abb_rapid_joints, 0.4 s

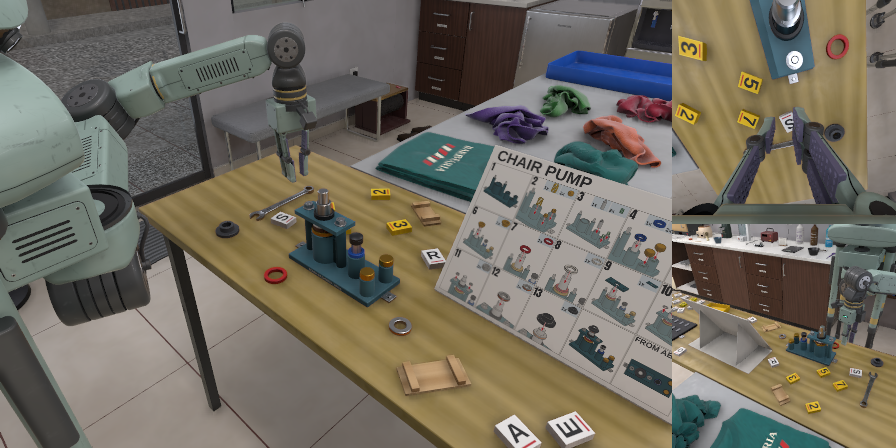R joints -69 106 71 104 69 104 65, 667 110 162, 0 0 -100, -97 25 0, 22. Torso joints 579. Base. Camera 107 -588 598, 58 61 -54, 71 -70 -2
MoveAbsJ [-69.0,106.4,71.0,103.6,69.1,103.6,64.5], vmax, fine, tool0;
g_MoveTo 22.1;
Set_torso [579.5];
Set_base [0.0,0.0,0.0];

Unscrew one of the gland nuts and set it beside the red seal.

MoveAbsJ [-68.1,109.0,69.6,105.2,65.7,103.3,78.9], vmax, fine, tool0;
Set_torso [577.9];
Set_base [0.1,0.1,0.0];
